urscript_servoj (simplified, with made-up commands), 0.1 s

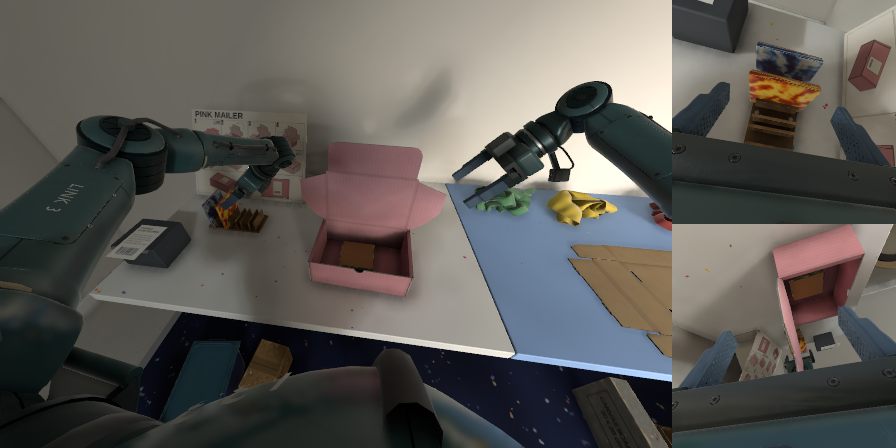R joints 85 33 -67 58 111 -92 -63, 586 -163 223, -6 61 -79, -100 -3 5, 108. L joints 97 29 -124 58 70 -95 -55, 582 433 119, -7 76 -64, 99 10 1, 108. Torso joints 359. Base. Head 13 42. Camera 111 19 494, 72 17 -67, 23 -97 0
right: servoj([1.4759, 0.5715, -1.1619, 1.0052, 1.9374, -1.6005, -1.1067])
right: rq_move(4)
left: servoj([1.6891, 0.5066, -2.1567, 1.0057, 1.2144, -1.6640, -0.9560])
left: rq_move(4)
set_torso([0.359])
set_base([0.000, 0.000, 0.0000])
set_head([0.2281, 0.7336])

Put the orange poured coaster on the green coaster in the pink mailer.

right: servoj([1.4763, 0.5705, -1.1622, 1.0042, 1.9370, -1.6006, -1.1065])
left: servoj([1.6744, 0.5129, -2.1586, 0.9944, 1.2074, -1.6464, -0.9595])
set_base([0.000, 0.000, -0.0001])
